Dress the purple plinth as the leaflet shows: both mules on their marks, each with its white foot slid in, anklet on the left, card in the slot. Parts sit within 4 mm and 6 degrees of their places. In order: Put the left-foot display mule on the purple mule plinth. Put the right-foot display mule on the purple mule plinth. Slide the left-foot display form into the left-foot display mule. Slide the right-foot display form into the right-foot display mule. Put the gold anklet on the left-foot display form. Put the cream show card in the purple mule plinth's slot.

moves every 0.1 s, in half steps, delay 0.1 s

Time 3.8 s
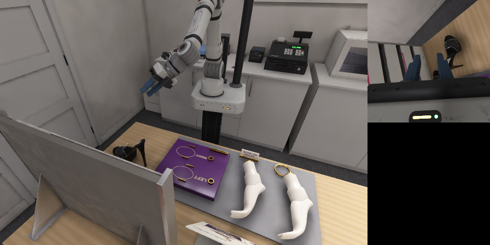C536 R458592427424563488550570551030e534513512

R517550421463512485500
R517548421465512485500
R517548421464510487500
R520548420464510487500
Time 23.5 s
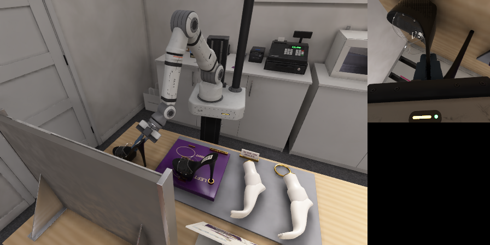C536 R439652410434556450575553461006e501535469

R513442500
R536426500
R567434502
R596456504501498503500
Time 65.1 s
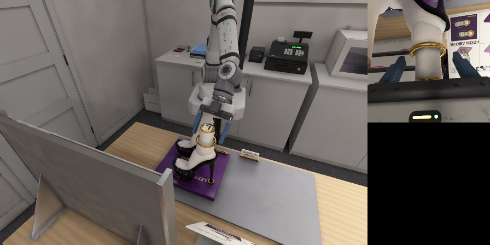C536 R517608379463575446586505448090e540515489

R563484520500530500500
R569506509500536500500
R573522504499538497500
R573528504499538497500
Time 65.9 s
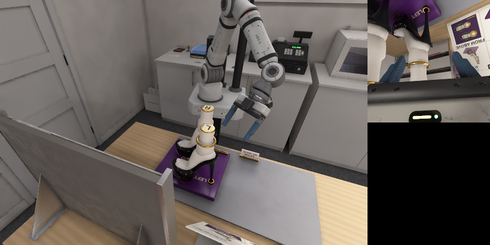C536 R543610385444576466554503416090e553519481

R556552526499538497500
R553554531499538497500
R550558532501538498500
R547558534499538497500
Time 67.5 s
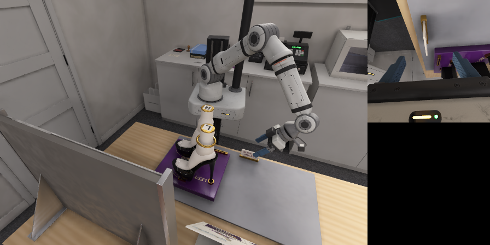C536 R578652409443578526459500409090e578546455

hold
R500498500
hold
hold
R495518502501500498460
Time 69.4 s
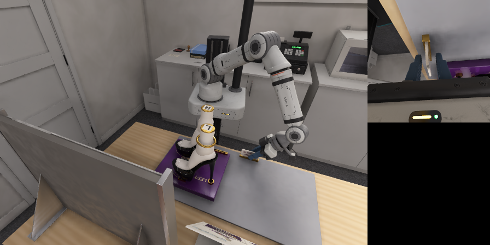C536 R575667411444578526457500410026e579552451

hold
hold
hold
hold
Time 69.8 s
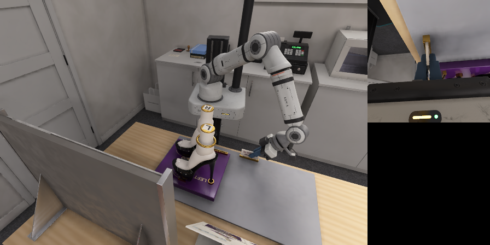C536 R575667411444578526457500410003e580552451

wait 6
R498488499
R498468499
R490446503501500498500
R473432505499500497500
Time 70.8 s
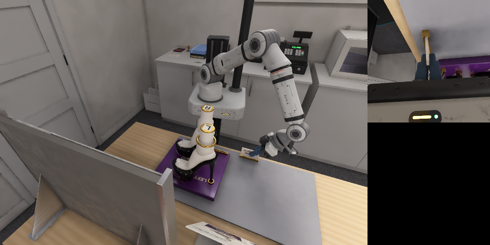C536 R575663411444579526457500410003e579551452

R446436509498500495500
R419452512498500495500
R402470514498500493500
R397476517498500493500
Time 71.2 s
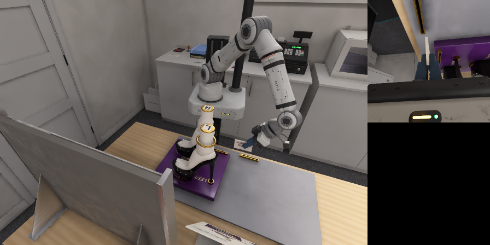C536 R563652413447581525457500410003e571540458

R401480516496500492500
R408484514496500494500
R428494511497500497500
R453510507
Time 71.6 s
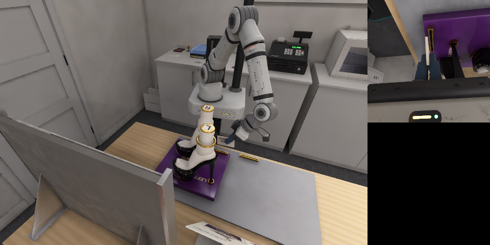C536 R544648416451584523457500410003e558531463

R477516505500500500500
hold
R498502499
R500500500
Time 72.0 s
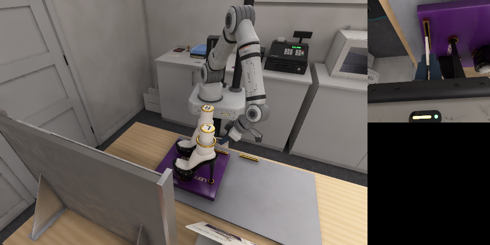C536 R539650417451584523457500410003e555531462

hold
R502502501
R502516501
R500532500501498503500
R498538499
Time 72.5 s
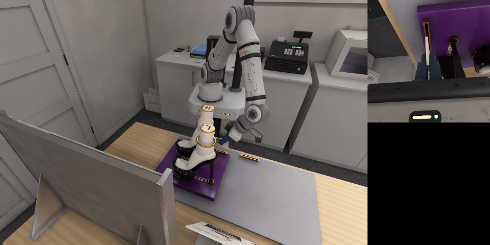C536 R539652417451584523457500410003e555531462

R497530501501500503500
R497518503501500503500
R497510501502500505500
R500506500504500506500
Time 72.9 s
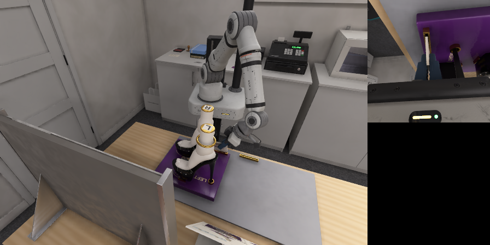C536 R539658417450583524457500409003e556535458

R500506500504500508500
R500506500502500507500
R500508500502500507500
R502510501502500505500
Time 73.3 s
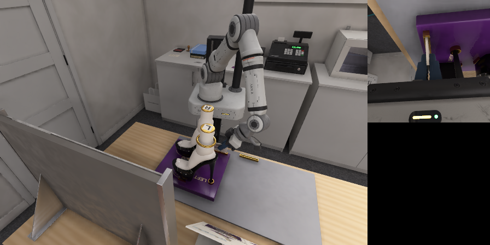C536 R539659417446580525458500409003e558538455

R502510501502500505500
hold
R500502500501500503500
hold
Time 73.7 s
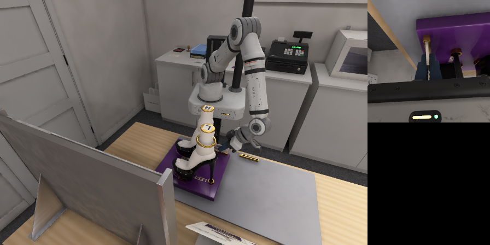C536 R539661417443578527457500410003e559540454

hold
R500502500500500500523
hold
hold
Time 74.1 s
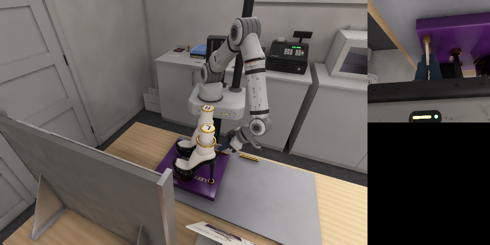C536 R539661417443578527457500410003e559540453

hold
hold
hold
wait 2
R508482496500500500524
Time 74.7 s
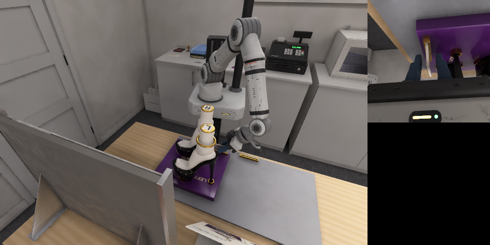C536 R539661417443578527457500410026e559540453

R515460493
R525436490
R529422491
R533410486
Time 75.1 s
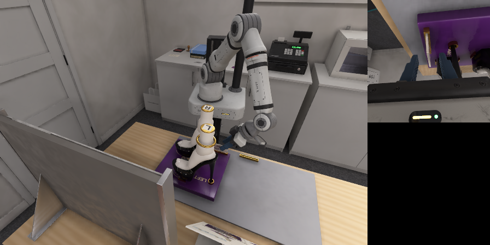C536 R542652416443578527458500409044e560537457

R533404486
R531408485
R527416488
R520436490
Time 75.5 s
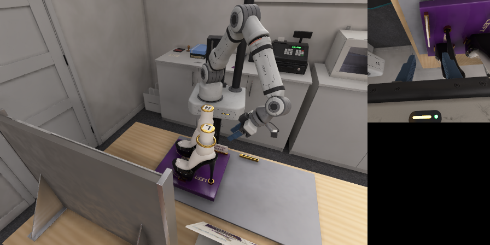C536 R549634413443578527457500409050e560530464

R515456495
R505478498
R503492499
hold
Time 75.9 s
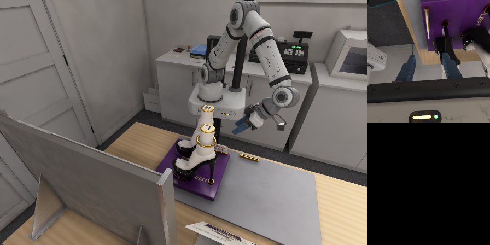C536 R551626411443578527457500409050e560528468

hold
hold
hold
hold
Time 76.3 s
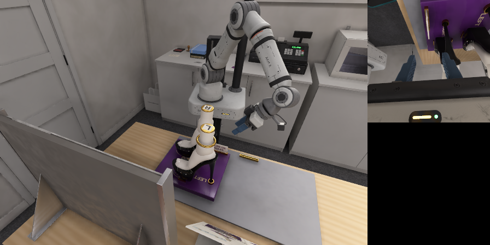C536 R551626411443578527457500410050e560528468

hold
hold
hold
hold
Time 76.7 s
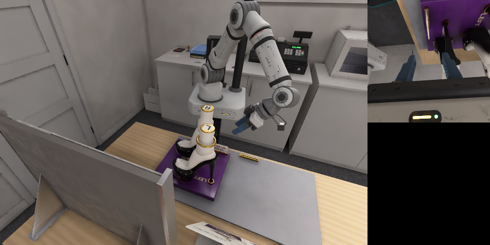C536 R551626411443578527457500410050e560528468

done
